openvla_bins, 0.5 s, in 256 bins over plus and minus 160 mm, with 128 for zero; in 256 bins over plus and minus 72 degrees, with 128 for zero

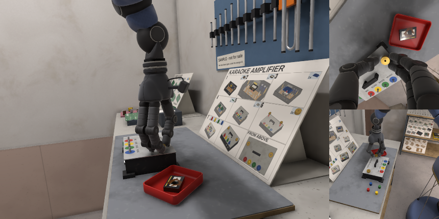R -9 85 533, 7 98 16, -53 18 -83, 24, tips 0 -24 176, 15 23 178, -15 22 178. Base. Camera 252, -7 -98 -16

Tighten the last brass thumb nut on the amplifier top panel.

126 128 128 121 38 113 39 128 128 128 128 128 128 128 128 128 128 128 128
